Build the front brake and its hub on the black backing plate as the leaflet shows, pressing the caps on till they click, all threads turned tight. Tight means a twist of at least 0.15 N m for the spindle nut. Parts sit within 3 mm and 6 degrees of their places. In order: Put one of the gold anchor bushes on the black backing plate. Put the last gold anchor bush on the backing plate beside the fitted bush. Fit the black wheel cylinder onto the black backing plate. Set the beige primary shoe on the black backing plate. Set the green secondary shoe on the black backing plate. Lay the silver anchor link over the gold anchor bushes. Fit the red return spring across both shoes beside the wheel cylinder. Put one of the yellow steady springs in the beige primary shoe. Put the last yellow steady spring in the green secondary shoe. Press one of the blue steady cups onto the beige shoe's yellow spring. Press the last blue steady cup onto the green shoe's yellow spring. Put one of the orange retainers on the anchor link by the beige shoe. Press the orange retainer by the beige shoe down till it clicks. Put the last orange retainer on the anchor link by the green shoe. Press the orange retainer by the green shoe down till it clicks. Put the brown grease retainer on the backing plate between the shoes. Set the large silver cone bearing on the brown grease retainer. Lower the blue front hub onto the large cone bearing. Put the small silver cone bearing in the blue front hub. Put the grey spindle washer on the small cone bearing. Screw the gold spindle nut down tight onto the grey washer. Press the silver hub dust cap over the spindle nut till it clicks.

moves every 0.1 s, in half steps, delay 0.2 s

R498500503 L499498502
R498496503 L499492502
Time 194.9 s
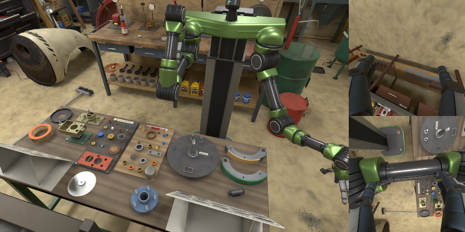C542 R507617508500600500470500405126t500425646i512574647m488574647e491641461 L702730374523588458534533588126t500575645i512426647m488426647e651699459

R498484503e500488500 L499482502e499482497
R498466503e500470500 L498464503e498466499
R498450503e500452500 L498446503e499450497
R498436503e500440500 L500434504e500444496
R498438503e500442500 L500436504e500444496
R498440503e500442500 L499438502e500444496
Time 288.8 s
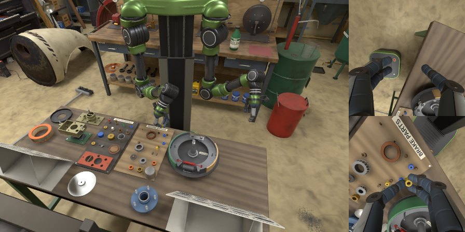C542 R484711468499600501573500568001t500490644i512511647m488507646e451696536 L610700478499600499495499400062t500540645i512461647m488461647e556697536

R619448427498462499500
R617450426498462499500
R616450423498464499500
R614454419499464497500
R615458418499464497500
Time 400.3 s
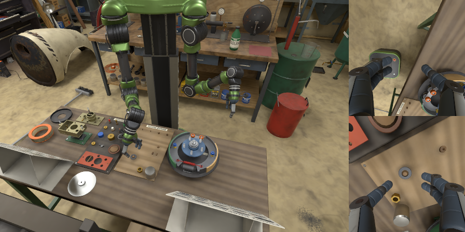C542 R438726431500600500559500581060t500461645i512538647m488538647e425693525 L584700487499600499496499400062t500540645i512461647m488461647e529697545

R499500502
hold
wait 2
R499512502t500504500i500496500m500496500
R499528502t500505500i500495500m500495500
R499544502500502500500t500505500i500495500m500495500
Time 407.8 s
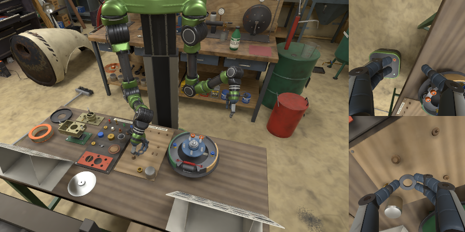C542 R456721431500600499559501581029t500477645i512522646m488523647e431691520 L584700487499600499496499400062t500540645i512461647m488461647e529697545

R641426501
R643428502
R643426502500502500500
R643428502
R641428501
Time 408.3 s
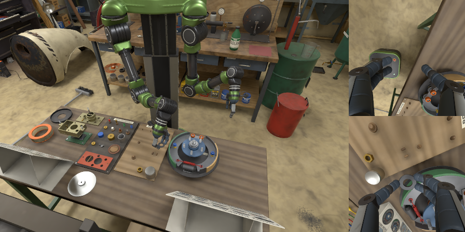C542 R483708431500600499559501581029t500477645i512522646m488523647e444684512 L584700487499600499496499400062t500540645i512461647m488461647e529697545

R641432501
R637442501
R627456502
R598480502
R565500502
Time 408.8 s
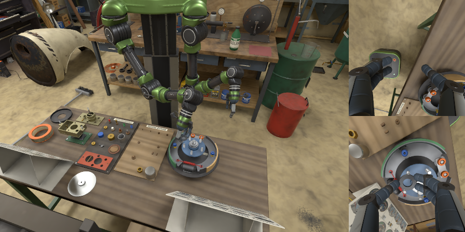C542 R516694431499600500559501580029t500477645i512522646m488523647e468665502 L584700487499600499496499400062t500540645i512461647m488461647e529697545

R533510502
hold
hold
hold
hold
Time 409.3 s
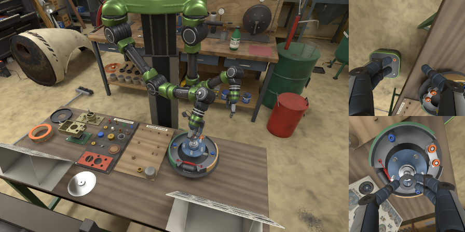C542 R525694431499600499559501580029t500477645i512522646m488523647e473660501 L584700487499600499496499400062t500540645i512461647m488461647e529697545

R496508500499500497500
R494518499500500496500
R494526499
R496526500
R497528501
R499530502
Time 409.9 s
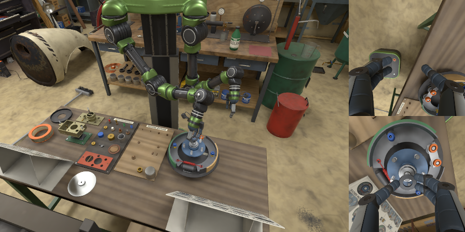C542 R524697430501600500559500581029t500477645i512522646m488523647e472661501 L584700487499600499496499400062t500540645i512461647m488461647e529697545

R498532503
R498528503
R498520503
hold
hold
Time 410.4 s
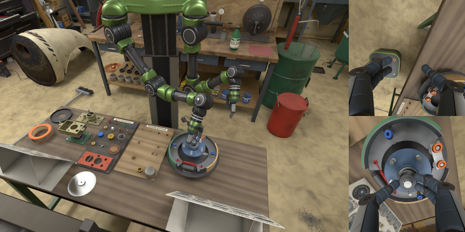C542 R524703430501600500559500581029t500477645i512522646m488523647e471663502 L584700487499600499496499400062t500540645i512461647m488461647e529697545

hold
R499496502t500507498i500496499m500494498
Rt500502500i500499500m500498500
R497492501t500499500i500501500m500501500
R497486501t500498500i500502500m500502500
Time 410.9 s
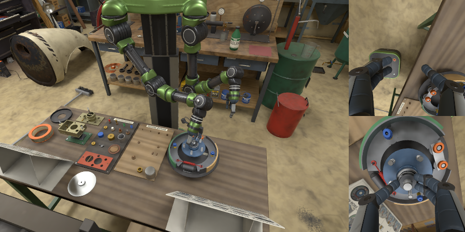C542 R524705430501600500559500581029t500477645i512522646m488523647e471663502 L584700487499600499496499400062t500540645i512461647m488461647e529697545

R497464501t500497500i500503500m500503500
R495440502t500496500i500504500m500504500
R474420497t500488500i500511500m500511500
R447420489500498500500t500488500i500511500m500511500
R412460478500496500500i500509500
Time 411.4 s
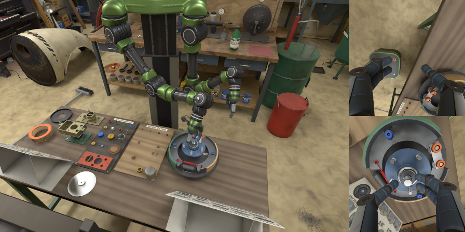C542 R524698430501600499559500581038t500472646i512527647m488527647e471662501 L584700487499600499496499400062t500540645i512461647m488461647e529697545

R383510471502494501500
R367548467502492501500
R364560465499492502500
R364562465499492502500
R363562467499494502500
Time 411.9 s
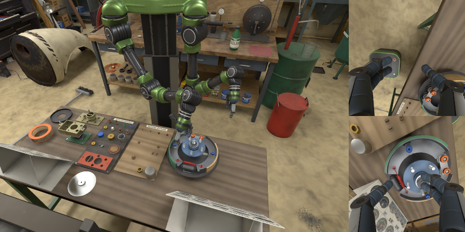C542 R507694425501600500557499582058t500461646i512537647m488537647e462668500 L584700487499600499496499400062t500540645i512461647m488461647e529697545

R363564467500494500500
R363564467500494500500
R364564465500492500500
R366562466499492502500
R372560467499494502500
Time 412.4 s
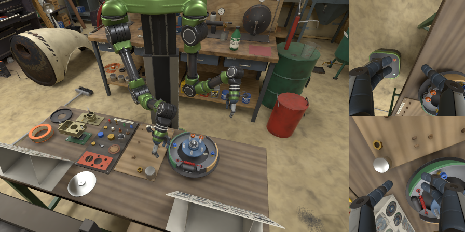C542 R476709417501600500552499585059t500461646i512537647m488537647e443680503 L584700487499600499496499400062t500540645i512461647m488461647e529697545

R388556471499494502500
R415550480
R443540487
R469528494
hold
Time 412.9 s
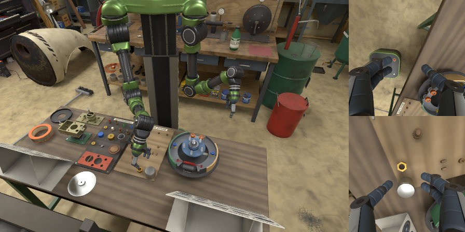C542 R454720410500600501548499587059t500461646i512537647m488537647e434683505 L584700487499600499496499400062t500540645i512461647m488461647e529697545

hold
hold
hold
R498504503t500505500i500495500m500495500
R498514503
R495530504t500505500i500495500m500494500
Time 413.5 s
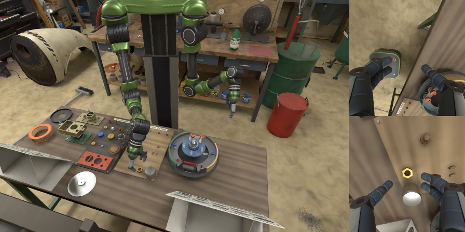C542 R450724409500600500548500588057t500462646i512537647m488536647e432684505 L584700487499600499496499400062t500540645i512461647m488461647e529697545

R496544503t500505500i500495500m500494500
R496554503t500505500i500495500m500494500
R498556503t500505500i500495500m500494500
R498546503t500506500i500495500m500494500
R499532502t500506500i500495500m500494500
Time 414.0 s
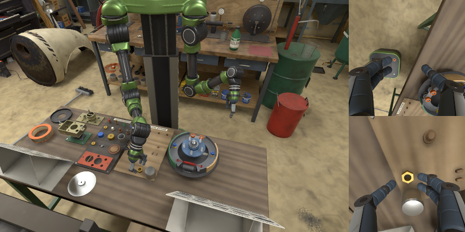C542 R449733410500600500548500588041t500470646i512529647m488527647e432685507 L584700487499600499496499400062t500540645i512461647m488461647e529697545

R499516502497498501500t500506500i500495500m500494500
Rt500506500i500495500m500494500
Rt500506500i500495500m500494500
Rt500506500i500495500m500494500
Rt500500499i500495500m500499499
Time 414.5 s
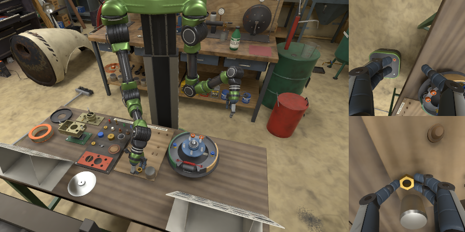C542 R449738410500600499548501588025t500478646i512522647m488520647e431685508 L584700487499600499496499400062t500540645i512461647m488461647e529697545

Rt500504498i500498499m500496498
Rt500508497i500496498m500493497
Rt500512496i500494497m500491497
hold
Ri500493498
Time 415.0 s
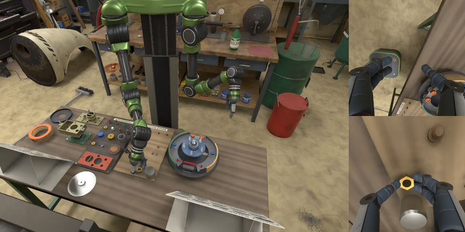C542 R449738410500600499548501588023t500480645i512520646m488519647e431685508 L584700487499600499496499400062t500540645i512461647m488461647e529697545

Rt500510497m500491497
R499494502
R503478506
R512456516500496500500
R535436540500486500500t500510497i500492498m500490497
R559424563500478500500
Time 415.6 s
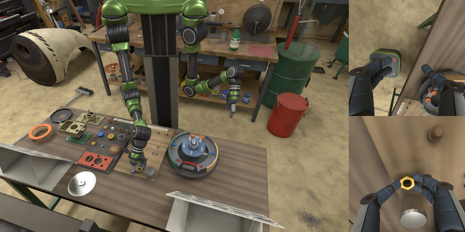C542 R450736410500600499547501588022t500480645i512520646m488519647e432685508 L584700487499600499496499400062t500540645i512461647m488461647e529697545

R584420579500470500500t500511497
R596420582501466498500
R609422575503464499500
R615426565503462499500
R624428553502462501500
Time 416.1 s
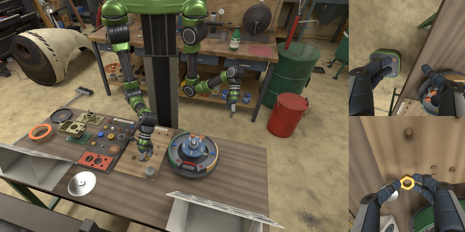C542 R464720423500600499531501595022t500481645i512520647m488519647e435688516 L584700487499600499496499400062t500540645i512461647m488461647e529697545

R627428544500462500500
R631428532500464500500
R632430522501466498500
R637434510501466498500
R635436500501466498500
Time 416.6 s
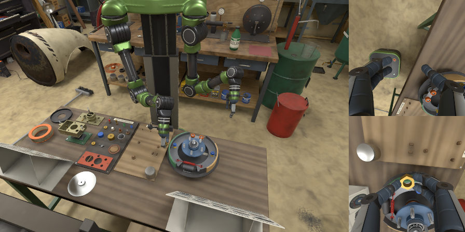C542 R488707432499600499507501600022t500481645i512520647m488519647e443686515 L584700487499600499496499400062t500540645i512461647m488461647e529697545

R630444493500468500500i500491497
R616452489500472500500
R591466489500480500500
R568480490499486497500
R538490494499492497500
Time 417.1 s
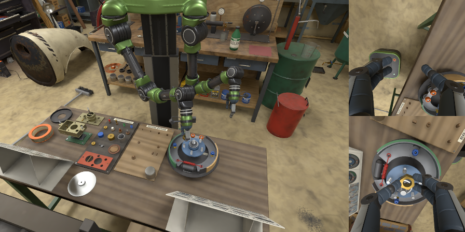C542 R516695432499600500483500599022t500481645i512520646m488519647e459674507 L584700487499600499496499400062t500540645i512461647m488461647e529697545

hold
hold
hold
hold
hold
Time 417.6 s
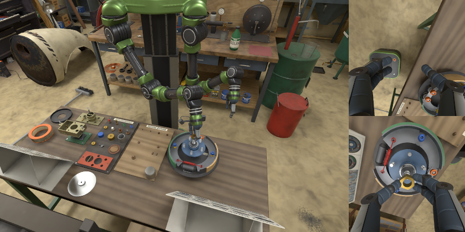C542 R525692430500600500477500597022t500481645i512520646m488519647e464670504 L584700487499600499496499400062t500540645i512461647m488461647e529697545

R498510503
R496524503
R496534503502500501500
R497536501
R497534501
R499530502
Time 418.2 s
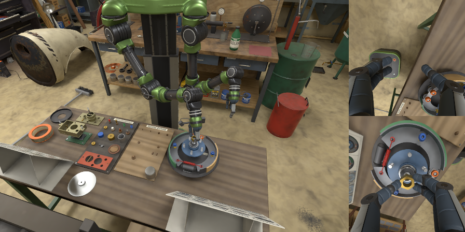C542 R525697430500600500477500597022t500481645i512520646m488519647e464671505 L584700487499600499496499400062t500540645i512461647m488461647e529697545

R498520503
R498510503
hold
hold
R492504527t500508497i500493498m500493498
R484506548498500499500t500503499i500498499m500498499
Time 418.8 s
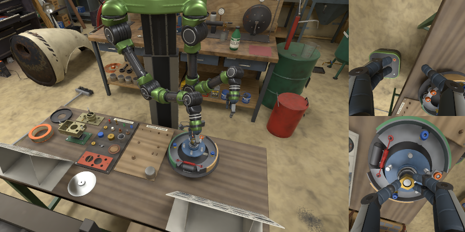C542 R525701430500600500477500597021t500480645i512520646m488518647e463672505 L584700487499600499496499400062t500540645i512461647m488461647e529697545

R472508551t500501500i500502500m500501500
R460508542t500504499i500506501m500506501
R457510536t500509498i500506501m500507501
R464506535t500511497i500506500m500506500
R484504541t500505497i500512500m500513500
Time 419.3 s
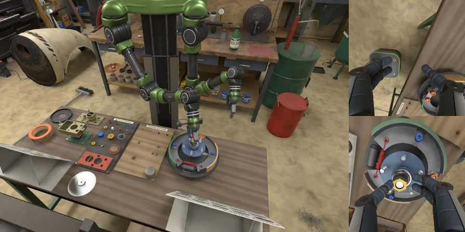C542 R522701435501600498477502597039t500463648i512520646m488518646e459676510 L584700487499600500496500400062t500540645i512461647m488461647e529696545

R503500540t500495498i500515501m500516500
R519500536t500491499
R529498530t500492499
R540498518t500492500i500502500
R547498506t500490500
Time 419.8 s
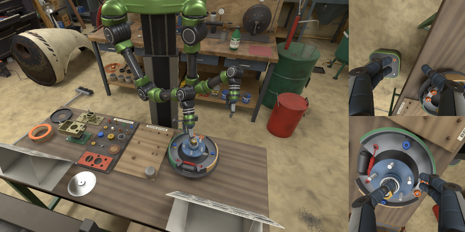C542 R518702443500600499478500598053t500466645i512537647m488536647e457680514 L584700487499600499496499400062t500540645i512461647m488461647e529697545

R543500489t500488501
R533500475t500487501
R514500467t500487501
R496500466t500488501
R477498471
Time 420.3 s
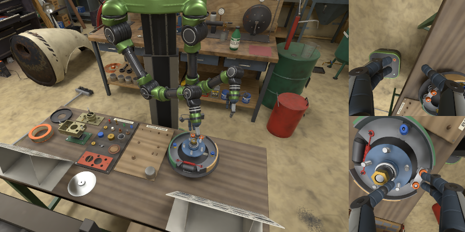C542 R527702443500600499477500597059t500462645i512537647m488537647e462676512 L584700487499600499497499400062t500540645i512461647m488461647e529697545

R466498479
R458496488t500501501
R456498496t500504501
R459498507t500507500
R467500518t500508500
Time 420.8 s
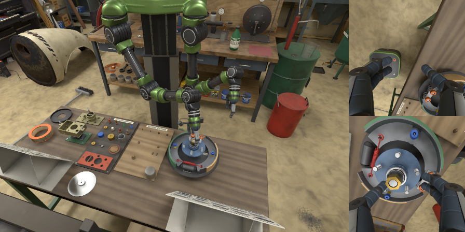C542 R523702437500600500477500597069t500451645i512537647m488537647e460676510 L584700487499600499496499400062t500540645i512461647m488461647e529697545

R483498530t500509500
R497498537t500510500
R515498538t500510499
R532498534t500509499
R545498523t500506499
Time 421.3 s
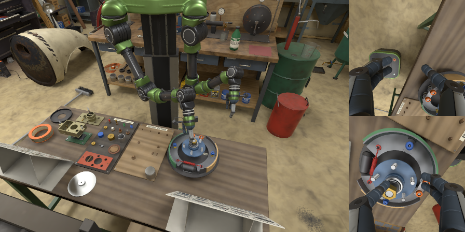C542 R517702441500600500478500597063t500458646i512537647m488537647e456680514 L583700487499600499496499400062t500540645i512461647m488461647e529697545

R551498508
R544500490t500496501
R533500477t500493501
R514500471t500492501
R497498469t500491501
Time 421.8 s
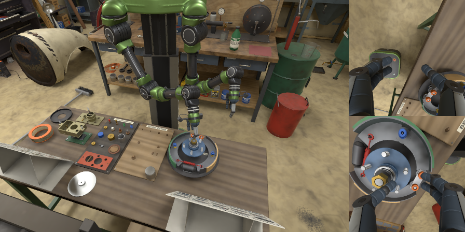C542 R526702444500600500477500597051t500469644i512537647m488537647e461677513 L584700487499600499497499400062t500540645i512461647m488461647e529697545

R480498470t500490501
R466498474t500491501
R452498480t500493501
R447498493t500499500
R454498509t500504500
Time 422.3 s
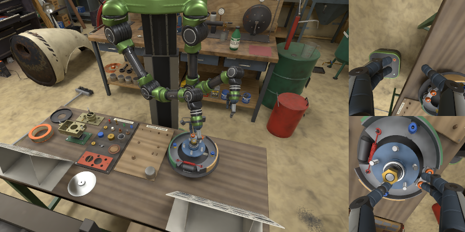C542 R525702438500600500476500597066t500455646i512537647m488537647e460676510 L584700487499600499497499400062t500540645i512461647m488461647e529697545

R468498521t500506500
R485498531t500507500
R498500536t500508499
R516498537t500509499
R530498533t500509499
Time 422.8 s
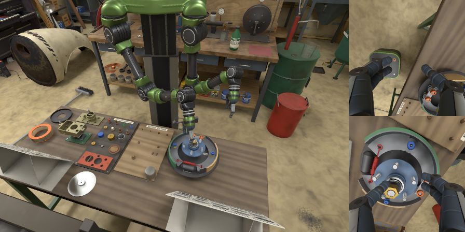C542 R517702439500600499477501597065t500455646i512537647m488537647e456680513 L583700487499600499496499400062t500540645i512461647m488461647e529697545

R545498523
R552498509
R544500490t500496501
R533498475t500494501
R513498468t500493501
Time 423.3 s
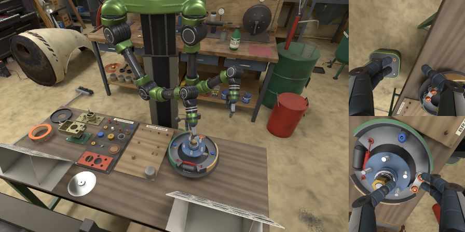C542 R524702445500600500477500597052t500468644i512537647m488537647e460678514 L584700488499600499497499400062t500540645i512461647m488461647e529697545

R499498465t500492501
R484498454t500491501
R476498445t500492501
R474498453t500494501
Rt500498500
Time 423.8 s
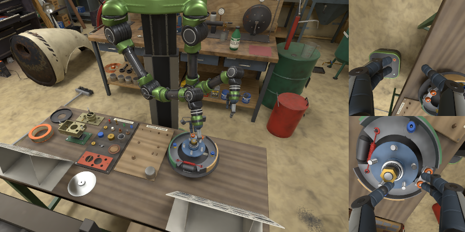C542 R527702439500600500476500597058t500463645i512537647m488537647e462675510 L584700487499600499497499400062t500540645i512461647m488461647e529697545

Rt500502500
Rt500503499
hold
Rt500502500
R495498509t500501500
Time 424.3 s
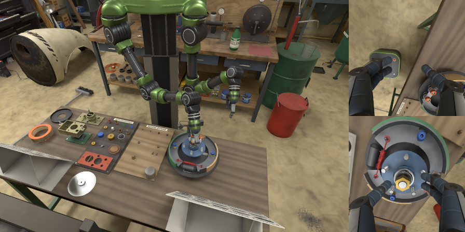C542 R524702433500600500477500597061t500459646i512537647m488537647e461674507 L584700487499600499496499400062t500540645i512461647m488461647e529697545

R493498526
R484498532
R473498528
R464498519
R464498519t500506500
